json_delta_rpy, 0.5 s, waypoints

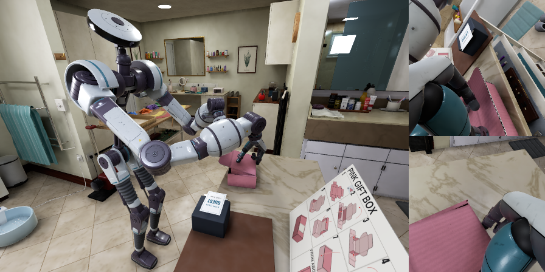R 736 59 86, -37 -9 -92, 68 64 -34, 76, tips 22 -5 152, 21 127 153, 9 55 93. L 607 75 142, 41 8 -91, -17 99 1, 16, tips 22 -33 153, 23 -84 154, 8 -54 93. Base. Camera 834 -812 585, -34 86 -38, 93 36 -3

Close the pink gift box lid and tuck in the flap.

{"right": {"position": {"x": -3.0, "y": -3.3, "z": -10.0}, "rotation": {"roll": 4.3, "pitch": -6.0, "yaw": -0.4}, "grip": 0.65, "thumb": {"thumb_x": 0.0, "thumb_y": -3.2, "thumb_z": 1.0}, "index": {"index_x": 0.1, "index_y": -0.7, "index_z": 0.1}, "middle": {"middle_x": 0.0, "middle_y": 0.0, "middle_z": -0.7}}, "left": {"position": {"x": -15.8, "y": -0.7, "z": -70.0}, "rotation": {"roll": -2.7, "pitch": 15.6, "yaw": -0.3}, "index": {"index_x": -0.1, "index_y": 0.3, "index_z": -0.1}, "middle": {"middle_x": -0.1, "middle_y": -0.2, "middle_z": 0.1}}, "base": {"forward": 0.2, "left": -0.1, "turn_left": 0.0}}
